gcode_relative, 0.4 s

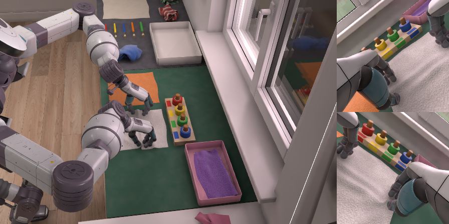R 673 -44 20, 2 0 -100, 99 17 2, 8, tips 22 46 152, 30 74 154, 6 75 154. L 661 154 20, 1 0 -100, -100 4 -1, 32, tips 21 -32 153, 30 -84 154, 5 -85 154. Base. Camera 675 -1175 1287, 7 72 -69, 100 -6 4

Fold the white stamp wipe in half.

T1 G91 G1 X5.0 Y1.2 Z0.5 A0.0 B0.0 C0.0 S25.2
T1 M100 (thumb) 0.4 -7.1 0.3
T1 M100 (index) 0.0 4.1 0.0
T1 M100 (middle) 0.0 3.3 0.0
T2 G91 G1 X6.0 Y-0.9 Z0.8 A0.0 B0.0 C0.0 S30.3
T2 M100 (middle) 1.1 0.2 0.6
